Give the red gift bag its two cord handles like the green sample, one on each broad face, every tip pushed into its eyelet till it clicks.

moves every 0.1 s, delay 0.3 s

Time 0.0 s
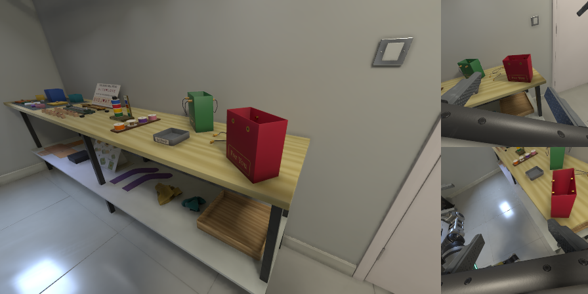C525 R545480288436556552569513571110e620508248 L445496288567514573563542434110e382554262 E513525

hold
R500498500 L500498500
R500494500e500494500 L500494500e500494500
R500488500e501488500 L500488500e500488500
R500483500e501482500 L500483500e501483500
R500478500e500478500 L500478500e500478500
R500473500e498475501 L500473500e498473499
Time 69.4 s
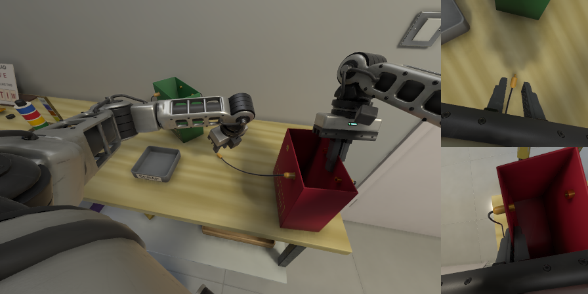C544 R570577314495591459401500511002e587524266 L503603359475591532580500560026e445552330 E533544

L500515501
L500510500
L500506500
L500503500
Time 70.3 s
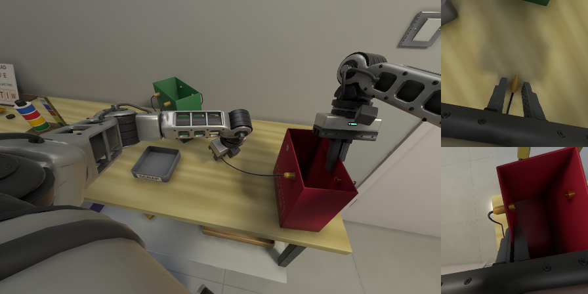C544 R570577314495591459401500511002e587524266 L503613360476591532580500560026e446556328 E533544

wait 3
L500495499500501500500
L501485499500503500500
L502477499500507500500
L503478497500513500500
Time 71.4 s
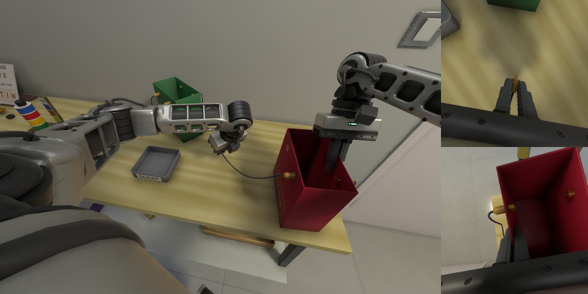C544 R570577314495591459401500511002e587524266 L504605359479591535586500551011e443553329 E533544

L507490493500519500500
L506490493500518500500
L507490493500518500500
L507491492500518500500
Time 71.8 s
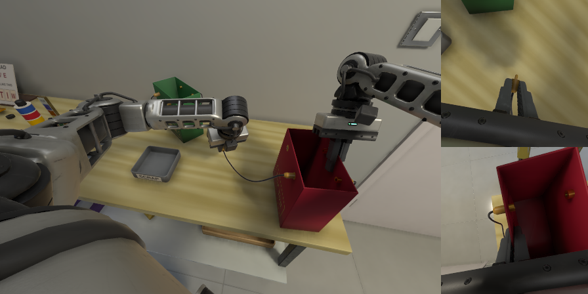C544 R570577314495591459401500511002e587524266 L506600356490591539597500525011e439550329 E533544

L507491492500518500500
L508491492500518500500e493491500
L508492492500518500500
L508492492500518500500
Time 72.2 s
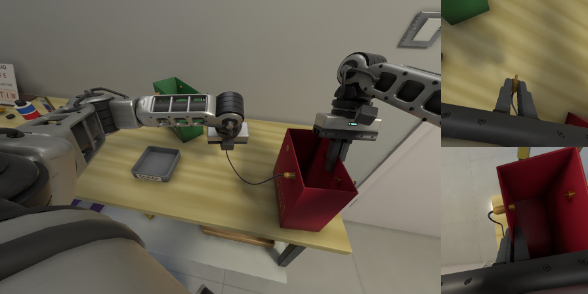C544 R570577314495591459401500511002e587524266 L509596353501591541600500498011e436547329 E533544

L508493491500519500500
L508492492500519500500
L508492492500518500500
L508492491499518500500
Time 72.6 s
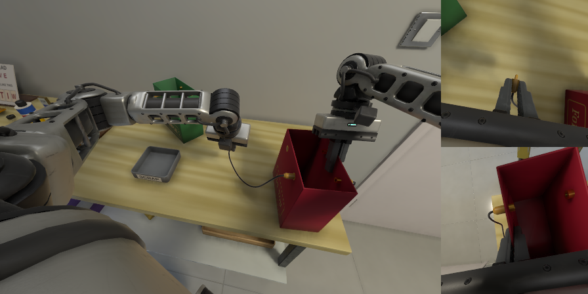C544 R570578314495591459401500511002e587524266 L512592349512591539596500470011e434545329 E533544

L508493491500518500500
L508493491500518500500
L508492492500518500500
L508492492500518500500
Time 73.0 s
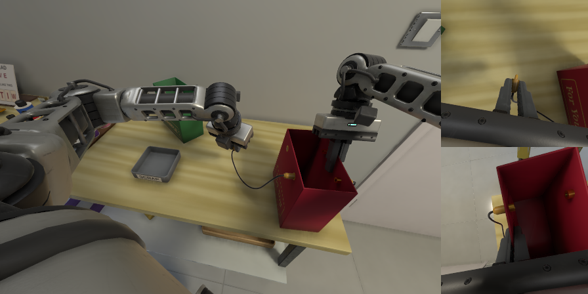C544 R570578314495591459401500511002e587524266 L516589346522591534584500445011e432543328 E533544

L508493492500518500500
L508493492500519500500
L509493492500519500500
L509492492500518500500
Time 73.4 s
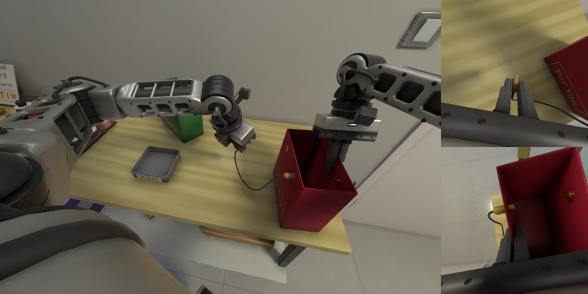C544 R570578314495591459401500511002e587524266 L519586342530591527565500424011e431542328 E533544

L509492492500518500500
L509493492500518500500
L510493492499518500500
L510493492499518500500
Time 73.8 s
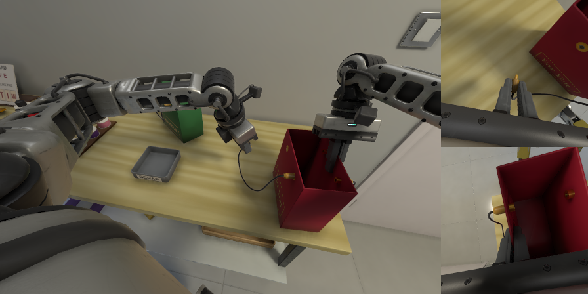C544 R570578314495591459401500511002e587524266 L523583338536591517542501409011e431541329 E533544

L510493493500519500500e508495504
L511493493500519500500
L514493493500516500500
L517493494500512500500
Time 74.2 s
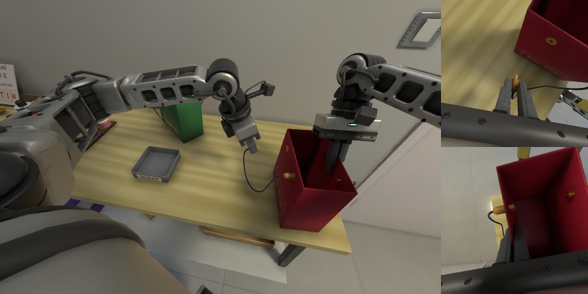C544 R570578314495591459401500511002e587524266 L527579335540592506516500401011e434540330 E533544

L517493495500508500500
L516495496
L512497498
hold
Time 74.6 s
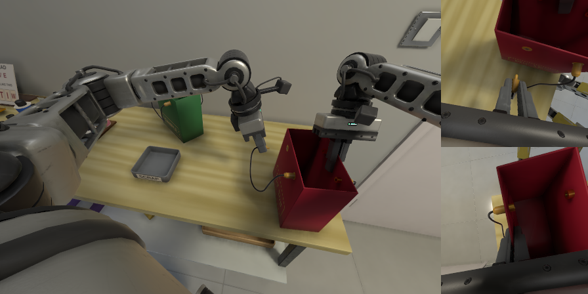C544 R570577314495591459401500511002e587524266 L533576332540592497492500400011e440538332 E533544

hold
hold
L500500500
hold
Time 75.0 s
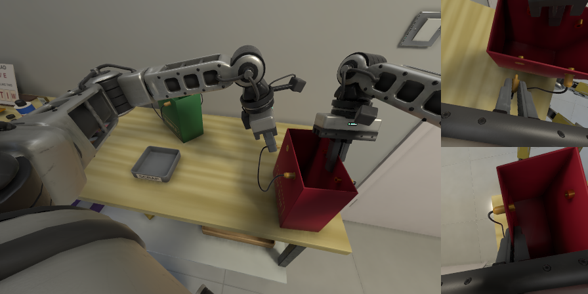C544 R570577314495591459401500511002e587524266 L538575331540592495489500401011e445538333 E533544

hold
hold
hold
hold
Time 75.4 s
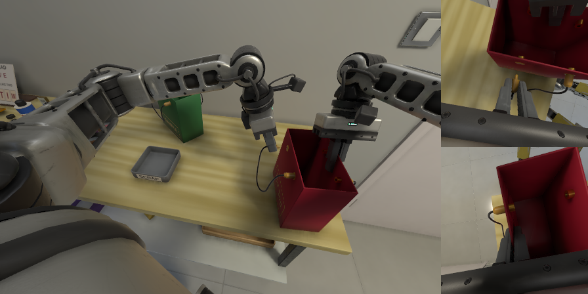C544 R570577314495591459401500511002e587524266 L538575331540592495489500401011e445538333 E533544

hold
hold
L505499499
L509499498
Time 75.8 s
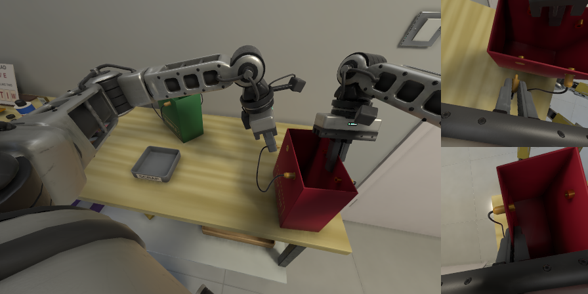C544 R570577314495591459401500511002e587524266 L538575331540592495489500401011e445538333 E533544

L509499499
L507499499501500499500
L505499499
L504500499
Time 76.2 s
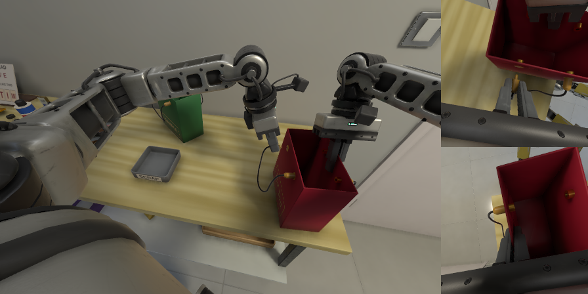C544 R570577314495591459401500511002e587524266 L540574331540592495489500401011e447538334 E533544

R499499500500499501500 L505500500
R497499501500498501500 L506500500500500499500
R493499501500496501500 L508499499500500498500
R490499501500495502500 L510499498499500497500
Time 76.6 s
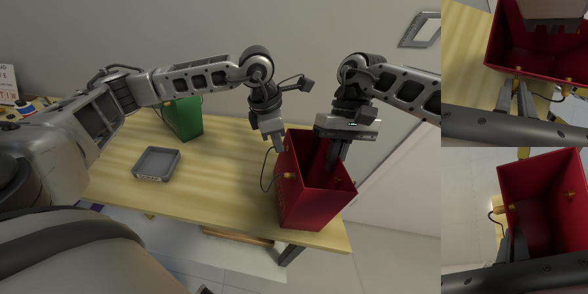C544 R570577314495591459401500511002e587524266 L543574330541591496489501401011e450538334 E533544

R486500501500493502500 L514499498499501496500
R483500501501491503500 L517499498500501495500
R481500502 L519499497500500494500
R480501502501491503500 L520499496500500493500
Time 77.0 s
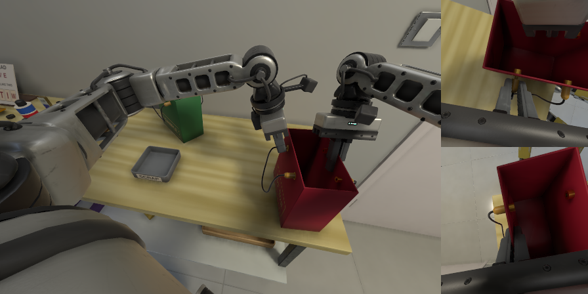C544 R571577315496591459401500511003e587524266 L544574331540591496489500401011e451539334 E533544

R480502503 L518499496
R481502503 L517499496
R485502502500495503500 L512499497500501495500
R490502501500498502500 L507499498500501497500
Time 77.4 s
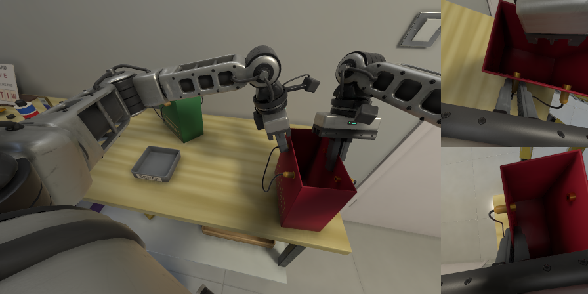C544 R571577314497591459400500508003e586524267 L545574331541591496489500401011e452539334 E533544

R496502501500501501500 L502499498500501499500
R500501500500502500500 L497500498500501500500
R502500499500502500500 L496500499500500500500
L497500500
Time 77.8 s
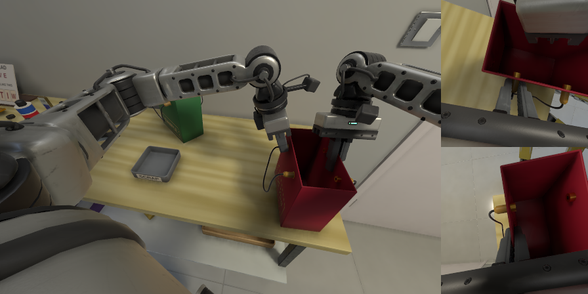C544 R570577314496591459400500510003e587524266 L545574331541591496489501401011e452539334 E533544

R503500500500501500500 L498500501
R502500500 L499500501
R501500500500500500500 L499500500
hold
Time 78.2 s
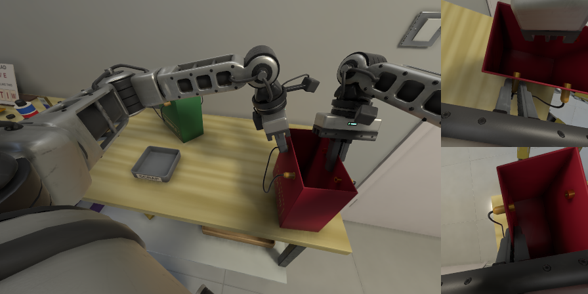C544 R570577314495591459401500511003e587524266 L545574330541591496489501401011e452539334 E533544

hold
hold
hold
hold
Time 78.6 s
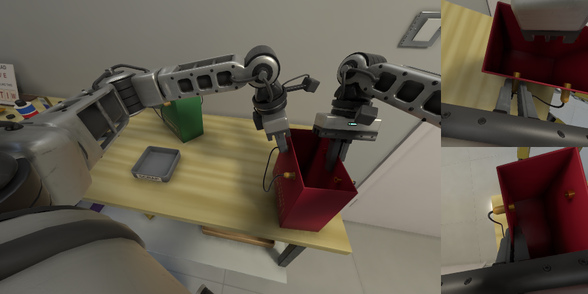C544 R570577314495591459401500511003e587524266 L545574330541591496489500401011e452539334 E533544

hold
hold
hold
hold
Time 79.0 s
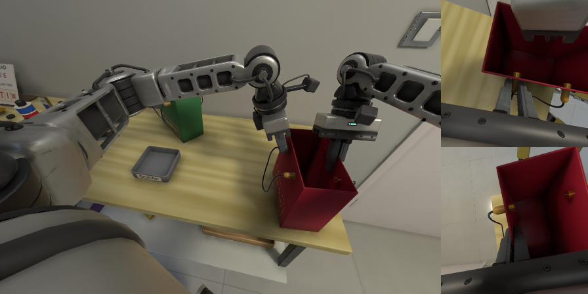C544 R570577314495591459401500511002e587524266 L545574330541591496489500401011e452539334 E533544

R501500500500501500540 L499500500500500500539
R501500500500501500540
R501500500500500500540
R500500500500500500540
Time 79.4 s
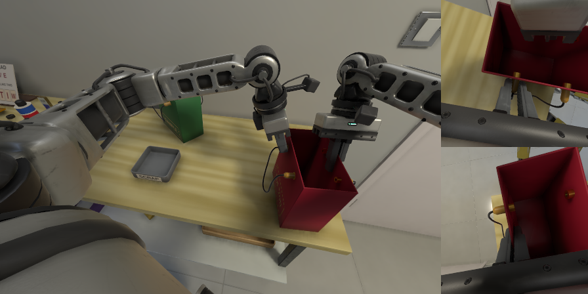C544 R570577314495591459401500511002e587524266 L545574330540591496489500401011e452539334 E533544

R500500500500500500540
R500500500500500500511
hold
hold
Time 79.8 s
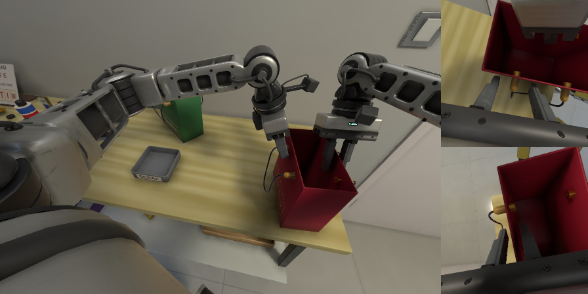C544 R571577314495591459401500512039e587524266 L545574330540591496489500401050e452539334 E533544

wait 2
R500493500 L495497501
R500481500 L486492502
R500468500e498479499 L475485503
R501460499e497473498 L466480504
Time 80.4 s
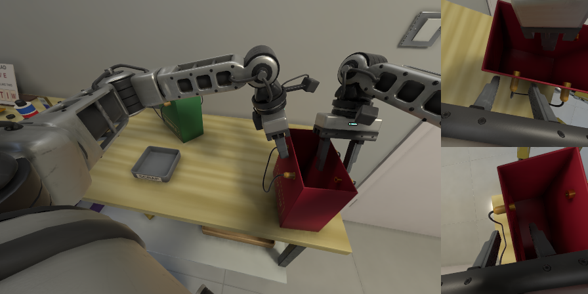C544 R571577314495591459401500512050e587524266 L545574330540591496489500401050e452539334 E533544

R505461499e496476499 L464480504
R513470499e497480498 L468483504
R521479498e500482496 L475487503
R527484496e503484494 L482491502
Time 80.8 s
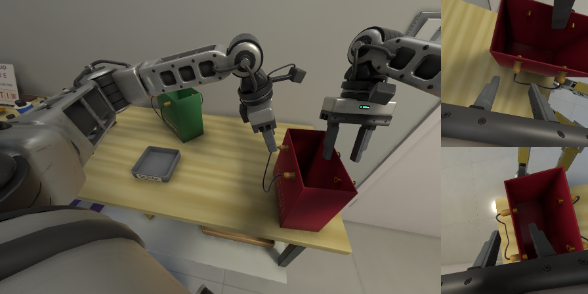C544 R571565314495591459401500512050e586517266 L535568331541591496489501401050e442536333 E533544

R527489496e503488495 L490494501
R522493498e501493496 L496498500
R513495499e499495499
R505498500
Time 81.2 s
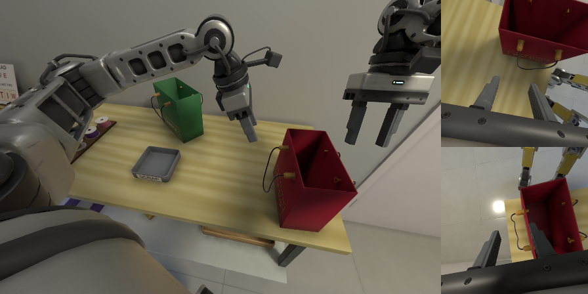C544 R579555313495591459401500512050e586509264 L523562333541591496489501401050e432533330 E533544

hold
hold
hold
hold
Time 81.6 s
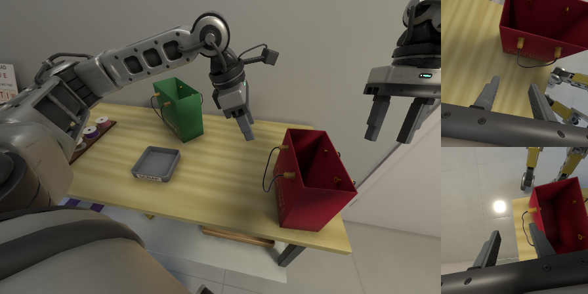C544 R585552313495591459401499512050e586506263 L522562333541591496489500401050e431533330 E533544

hold
hold
hold
hold
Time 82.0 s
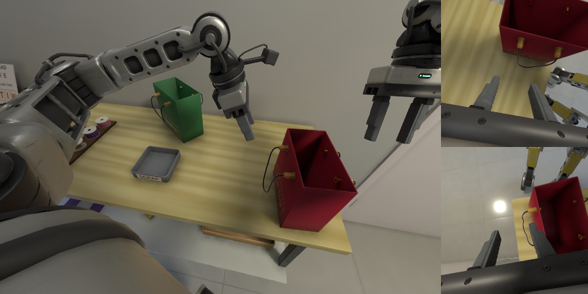C544 R585552313495591459401500512050e586506263 L522562333540591496489500401050e431533330 E533544

hold
hold
hold
hold
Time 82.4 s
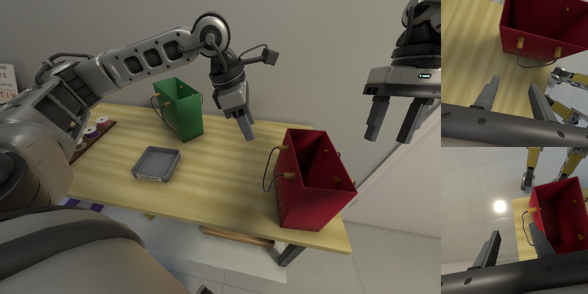C544 R585552313495591459401500512050e586506263 L522562333540591496489500401050e431533330 E533544

done
